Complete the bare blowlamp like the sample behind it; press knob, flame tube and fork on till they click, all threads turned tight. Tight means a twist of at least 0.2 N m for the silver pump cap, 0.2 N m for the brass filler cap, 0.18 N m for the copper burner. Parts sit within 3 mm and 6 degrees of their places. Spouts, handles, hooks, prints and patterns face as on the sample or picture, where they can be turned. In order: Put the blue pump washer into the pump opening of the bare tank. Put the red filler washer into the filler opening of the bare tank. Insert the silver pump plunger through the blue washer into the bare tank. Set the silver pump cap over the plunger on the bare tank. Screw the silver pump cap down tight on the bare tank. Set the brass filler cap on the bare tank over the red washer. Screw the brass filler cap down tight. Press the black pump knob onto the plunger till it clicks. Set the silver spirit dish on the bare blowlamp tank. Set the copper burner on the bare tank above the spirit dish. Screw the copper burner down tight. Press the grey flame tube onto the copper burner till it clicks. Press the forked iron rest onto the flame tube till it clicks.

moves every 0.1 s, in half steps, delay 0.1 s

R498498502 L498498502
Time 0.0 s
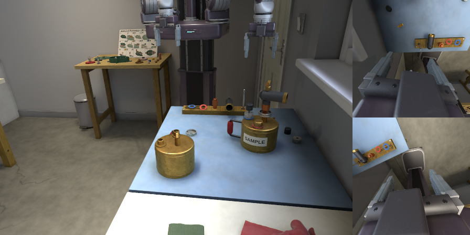C525 R486547556500600500408500539094e475431592 L581555503500600499408501539094e567441542

R498504502 L498502502
R498516502e500516500 L498514502e500516500
R498530504e500532502 L498530504e500532502
R498542504e500544500 L498542504e500544500
R500552502e503548494 L500550502e503550494
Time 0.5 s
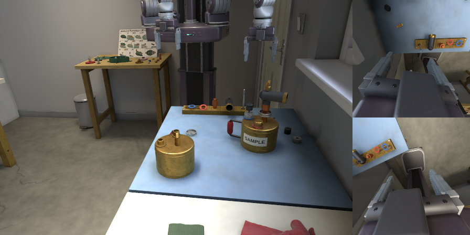C525 R486552556500600501408500539094e475434591 L581560503500600500408500539094e567444541

R500548502e502546496 L500548502e502546496
R498542502e500542500 L498542502e500542500
R498540504e500542500 L498538502e500542500
R498542504e500542500 L498540504e500542500
R498540502e500542500 L498538502e500542500
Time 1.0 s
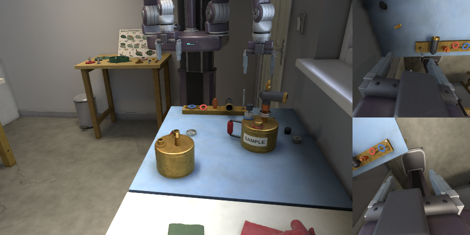C525 R486565556500600501408500539094e475447590 L581573503500600500408500539094e568457541

R498538502e500540502 L498536502e500540502
R498532502e499538506 L500532502e498538504
R498520504e497528510 L500520502e499528508
hold
L498498504
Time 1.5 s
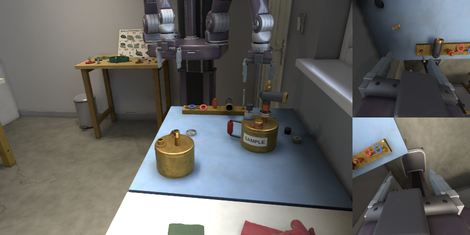C525 R486573556500600501408500539094e475457591 L581581503500600499408501539094e567467542

hold
R500500500
hold
B500498501
B502492503
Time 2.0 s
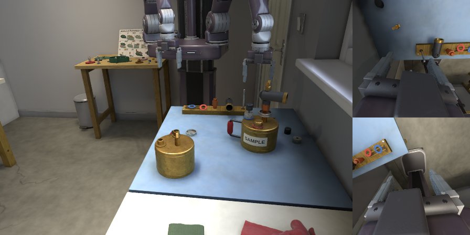C525 R486573555500600501408500539094e475457592 L581581503500600500408500539094e567467542

B505482508
B507472513
B510462517
B512453521
B514445524
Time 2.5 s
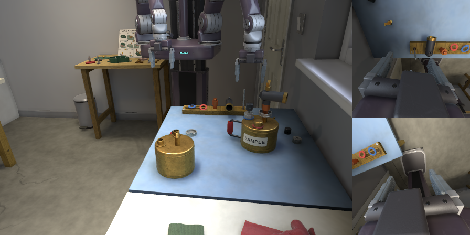C525 R475573557500600501406500535094e464457592 L572581508500600500406500535094e558467546

B516440527
B517437528
B518435529
B518435529
B517436529
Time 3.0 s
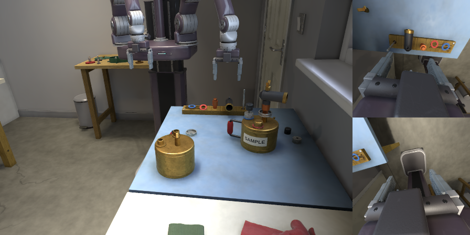C525 R447573557500600500403500526094e434457591 L549581519500600500403500525094e533467554

B516440527
B515446525
B513453522
B510460518
B508469514
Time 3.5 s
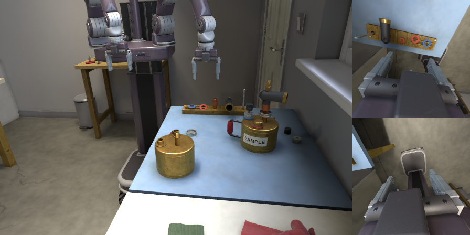C525 R423573554500600501401500516094e406457587 L528581526501600500401501516094e508467560

B505479509
B502489504
B503497503
B509498508
B516495515
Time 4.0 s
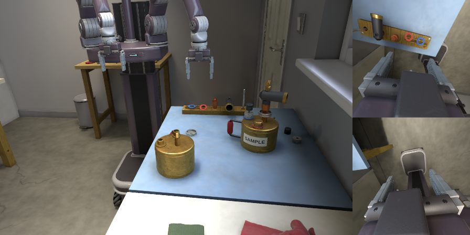C525 R417573553500600500401500514094e397457585 L523581528501600499401501513094e499467561

B524492521
B532489528
B539487534
B546486541
B551485545
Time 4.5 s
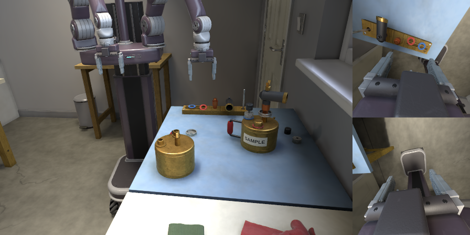C525 R417573539500600500400500505094e394457569 L525581523501600499400501505094e498467554

B556483550
B560482553
B564481556
B567480559
B568480561
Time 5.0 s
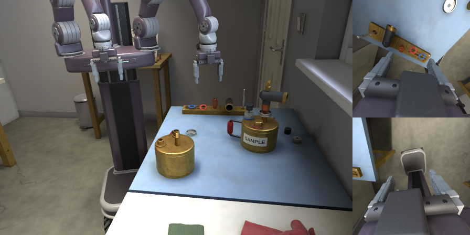C525 R422573509500600500401500486094e393457534 L530581513501600500401500486094e499467539

B567480560
B568480560
B567481559
B565481557
B562481555
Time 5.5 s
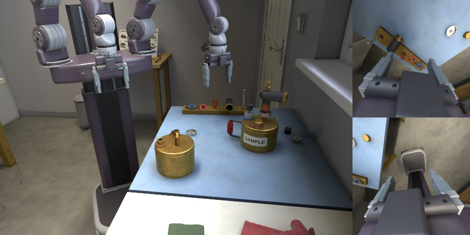C525 R436573472500600500407500462094e401457493 L540581503501600500408500462094e502467522

B557483551
B553484547
B546486541
B540487535
B533489530
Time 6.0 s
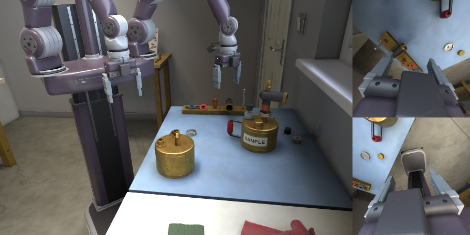C525 R450573450499600500415500448094e414457462 L548581498500600500415500447094e508467509

B526492523
B518494516
B511496509
hold
hold
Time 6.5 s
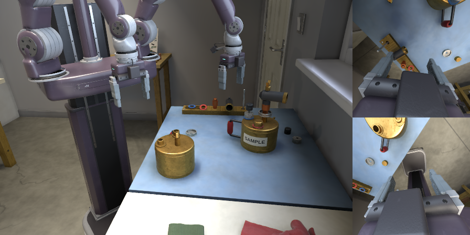C525 R458573440499600500419500441094e421457449 L552581495500600500419500441094e511467504

hold
hold
hold
hold
hold
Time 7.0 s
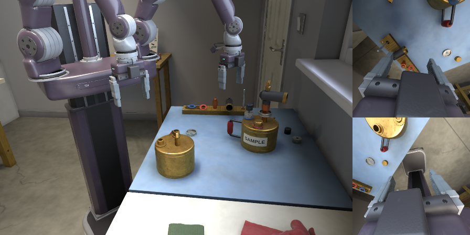C525 R458573440499600500419500441094e421457449 L552581496500600500419500441094e512467503

hold
R483492492 L481504512500496500460
R467484477500500498500 L464512524500490500460
R450476463 L457516529500478500461
R436470453 L455516529500468500500
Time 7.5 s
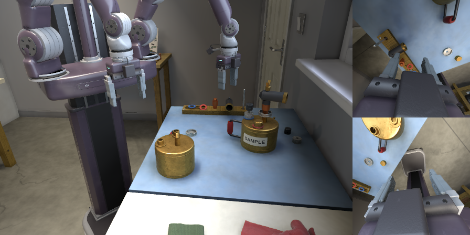C525 R454571437500600500419500441094e418455448 L548583499500600500423500437054e511467505

R428464448 L459514527500462500500
R423462444 L464512524500462500500
R426464446 L468512524500464500500
R430466447 L468512524502462500500
R441472456 L463514526502462500500
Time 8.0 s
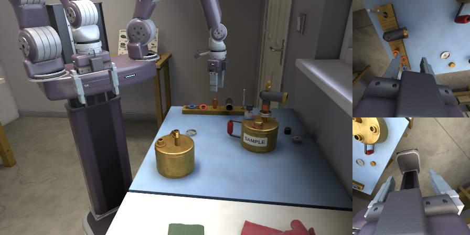C525 R435562423501600501419502441094e401449447 L538588506500600500449500414053e509466508

R452478465 L453518531500464500500
R465484478 L438524543500474500500
R478488484 L425532553500486500500
R489494493498500502500 L424540555500494500500
L427546552
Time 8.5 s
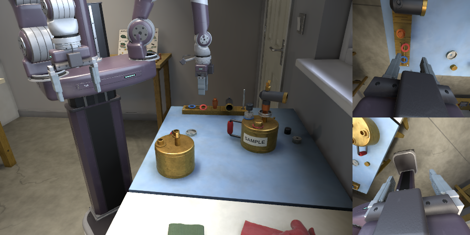C525 R426557416501600501419501441094e394448449 L523595517500600500471500404053e509468515

L442548539
R498500498 L460548524500500500500
R498500498 L481536512
L492524503
hold
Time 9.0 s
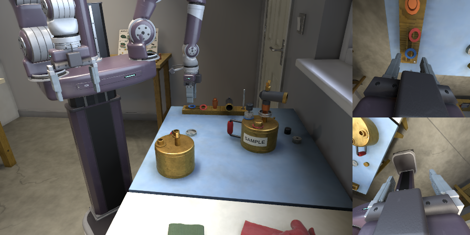C525 R426557416500600500419500441094e394448449 L512607525500600500472500404053e514479525

L498502498
hold
hold
L500498500
hold
hold
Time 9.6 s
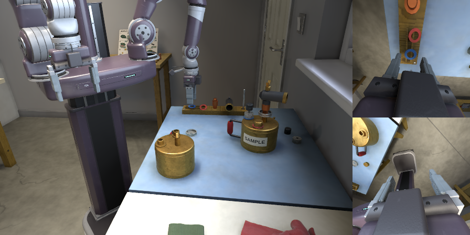C525 R426557416500600500419500441094e394448449 L512608525500600500472500404053e515480525

hold
R498498498
hold
hold
R498500500
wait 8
L498516500
L498532502
L498532502
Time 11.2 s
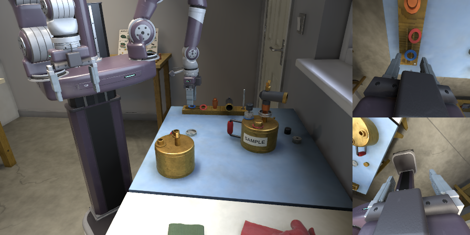C525 R426557416500600500419500441094e393448449 L512610525500600500472500404053e516482526

L500524500
L498512500
L498502500500500500500
hold
L500498500500500500460
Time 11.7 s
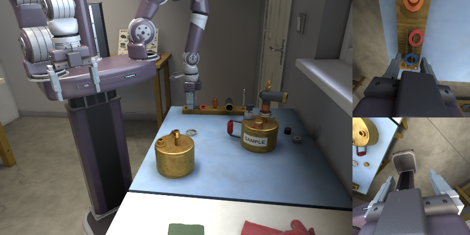C525 R426557416500600500419500441094e393448449 L512615525500600500472500404053e519488527

L500498500500500500460
L498498500500500500460
L498498498500500500490
L498500498500500500490
L498500500500500500490
hold
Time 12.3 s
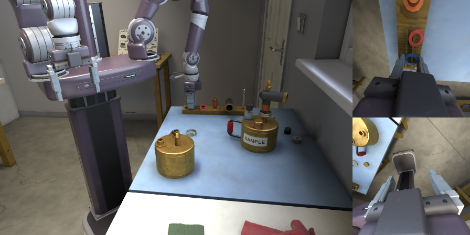C525 R426557416500600500419500441094e393448449 L512615525500600500472500404035e519488527

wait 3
L499482494
L498464486
L495456458
L494456430
L494462408500502500500
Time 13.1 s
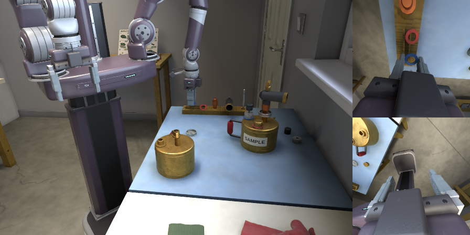C525 R426557416500600500419500441094e394448449 L512609521500600500472500404035e516482521

L493472398
L493478396
L493478396
L489478397498502500500
Re500502500 L489478397e467482417
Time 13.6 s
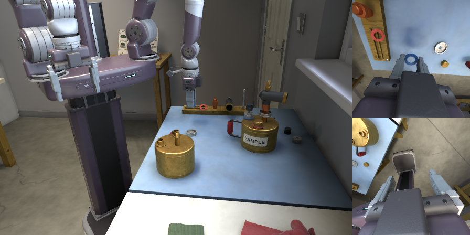C525 R426557416500600500419500441094e393448449 L510601494500600501471501404035e508474494

L487478399
L485480397
L483478397500502500500
L478472394500506500500
L472472396498516500500
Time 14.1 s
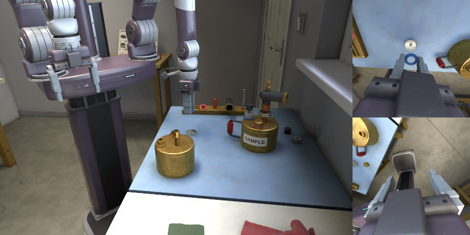C525 R426557416500600500419500441094e393448450 L506595466500600501470501405035e497469476

L469476405498524500500
L468478413498532502500
L471480419498534502500
L471486421498534502500
L471492423500530500500
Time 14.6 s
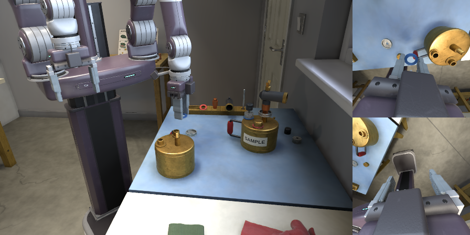C525 R426557416500600500419500441094e393448450 L499589443500600501452501412035e485468467

L477508440500520500500
L483520460498510500500
L492520479
L497514494
hold
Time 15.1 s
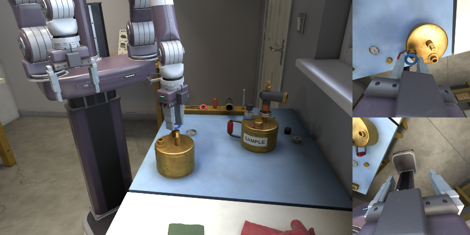C525 R426557416500600500419500441094e393448450 L493591427500600500436500423035e481473459

hold
hold
hold
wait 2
L500500504
hold
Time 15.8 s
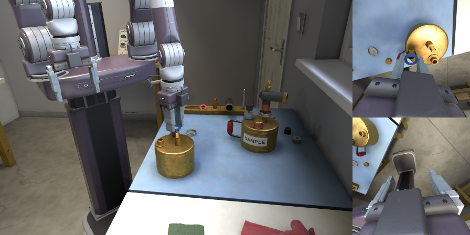C525 R426557416500600500419500441094e393448450 L493592427500600500436500423035e481474459

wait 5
L500498500
L502500496500502500500
L502502496
L500504498
L500504502
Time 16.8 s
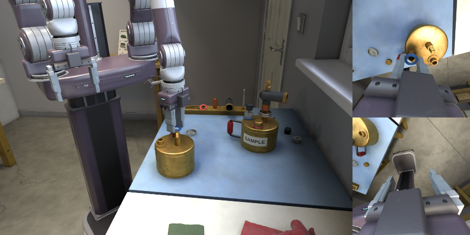C525 R426557416500600500419500441094e393448450 L494593426500600500436500424035e482475458

L500506502
L500508502
L498510502
L498510502
L498510502
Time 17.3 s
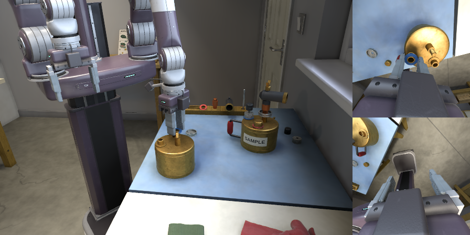C525 R426557416500600500419500441094e393448450 L494595426500600500436500424035e482476457

L498510502
L500510502
L500506502
hold
hold
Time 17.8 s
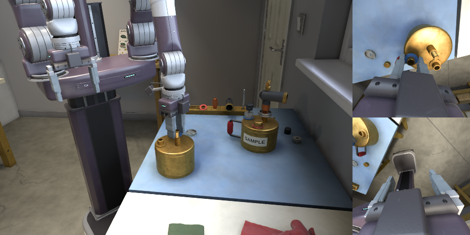C525 R426557416500600500419500441094e393448450 L494598426500600500436500424035e483478456

R483498490 L498500502500500500511
R465498476 L498496502
R454500467 L498480502
R450500465 L500462504
R457500473 L504456522502508504500
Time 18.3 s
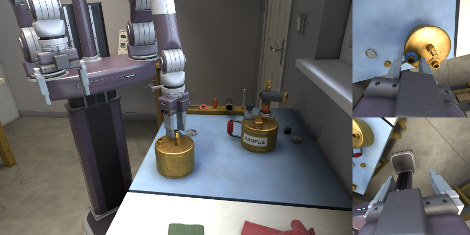C525 R419558410501600501419501441094e392448449 L494595426500600500436500424046e482477456

R470498483498500502500 L511458541507520507500
R487498491 L517474559511540511500
L520488568518556514500
L518500572524564515500
L520504570526566513500
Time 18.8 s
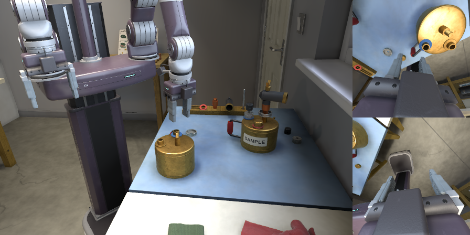C525 R413558407500600500419500441094e391448447 L498588439493599511414500448046e486471463

L522506570527568509500
L524506574527566505500
L530508587526560501500
L535510601524552499500
L536512605516532498500
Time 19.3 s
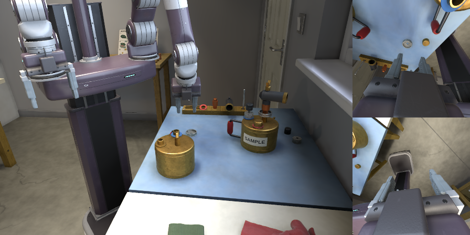C525 R413558406500600500419500441094e391448447 L505591460501593537400500504046e489473463

L534512605506514499500
L534512605502506500500
L534514605502504498500
L534514605504504498500
L534512603
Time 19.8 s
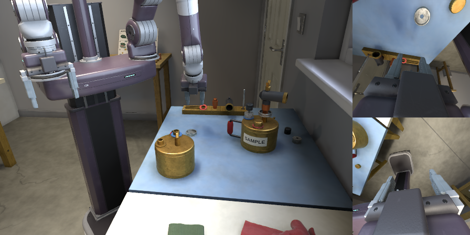C525 R414558407500600500419500441094e391448447 L514595487506591541401499516046e499474473

L534514603502502498500
L533516601
L530522593502502498500
L527528583
L519534558502502498500
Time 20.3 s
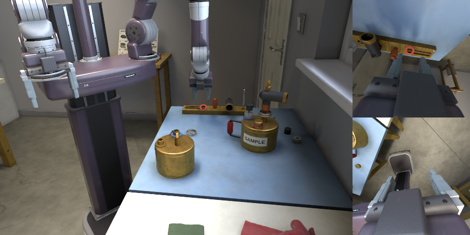C525 R414557407500600500419500441094e391448447 L523600514506591541402499517046e510478491

L510536533
L504530514
L500518504
hold
hold
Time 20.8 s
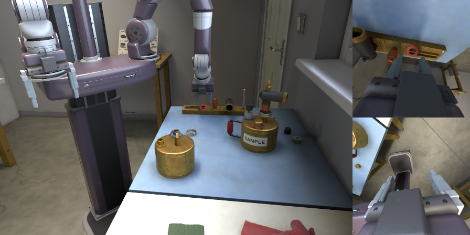C525 R414557407500600500419500441094e391448447 L526607520507591542402499518046e514486498

hold
hold
hold
L498500498
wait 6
L498516502
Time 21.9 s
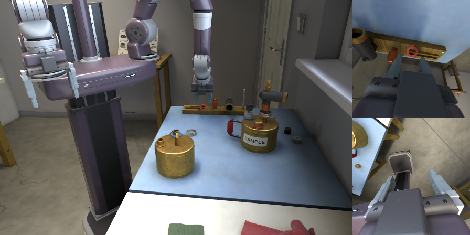C525 R414557407500600500419500441094e391448447 L526607520507591542402500518046e514486497

L496534504
L496536504
L496526502
L498514500
hold
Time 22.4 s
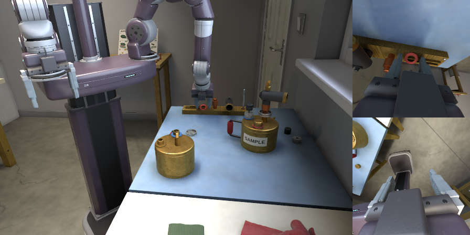C525 R414557407500600500419500441094e391448447 L525614521507590542402500518046e516493497

L498500500500502500460
L498500500500500500460
L500500500500500500466
hold
L500500502
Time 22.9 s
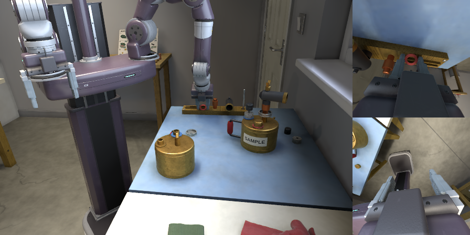C525 R413558407500600500419500441094e391448447 L525615521507590542402499518035e516493497

hold
hold
L498482498
L495462491
L484448466
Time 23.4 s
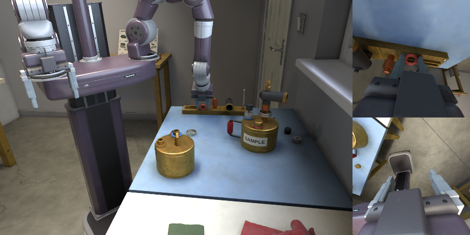C525 R414558407500600500419500441094e391448447 L525614520508590542402500518035e516492497

L471442439
L465444419
L462450410498500502500
L459454406
L459456404
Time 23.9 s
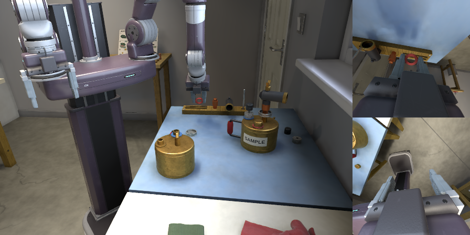C525 R413557407500600500419500441094e391448447 L519601506508590542402500519035e506478484

L459460404498500502500
L457464404
L457468402498502502500
L457472398
L457478398494506503500
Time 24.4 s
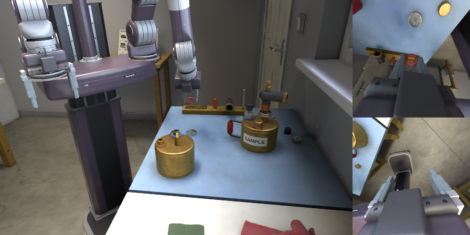C525 R413558407500600500419500441094e391448447 L508589477509591541402500520035e491470470

L458482396488514503500
L463488405485522506500
L466494415481528508500
L469496419479530508500
L469498423479530510500
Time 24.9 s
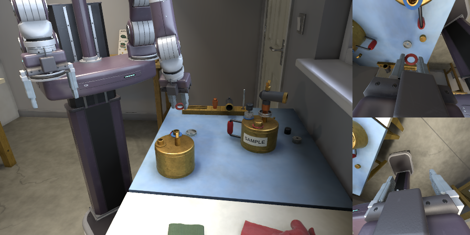C525 R413558406500600500419500441094e391448447 L498585454511594533405500532035e480468463

L469500423479532510500
L469502423479532512500
L470504425481532512500
L469504423481532514500
L467508423483530514500
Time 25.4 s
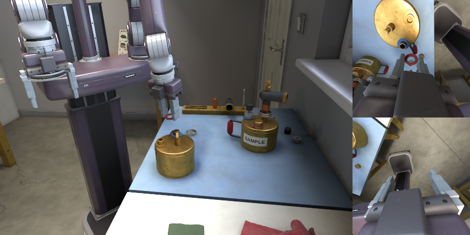C525 R413558406500600500419500441094e391448447 L489585431508599512420500561035e475469460

L468516425485526512500
L474526443489518509500
L481530460493510507500
L492524481496504502500
L497516494
